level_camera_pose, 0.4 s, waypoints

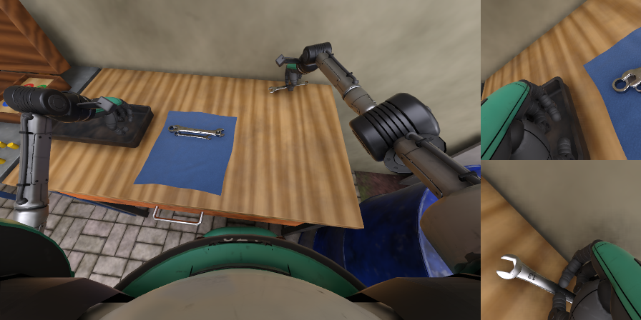R 208 464 619, 1 100 1, -8 -1 100, 1, tips 17 34 107, 19 56 107, 7 44 65, -10 43 58, -21 41 52. L -360 405 345, 0 100 0, 0 0 -100, 11, tips 17 -28 107, 18 -66 108, 7 -43 74, -10 -41 66, -22 -39 59. Base. Head 0 54. Camera 1284, 0 88 48, 100 0 0
R552616405501600501492499600001t500500500i500500500m500500500r500500500l500500500 L410601336500600500500500400011t500500500i500500500m500500500r500500500l500500500 B500500500 E500500

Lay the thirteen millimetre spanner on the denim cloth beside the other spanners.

R552615405501600501492499600000t501506497i500496498m500500499r500500499l500500499 Lt500501500i500501500
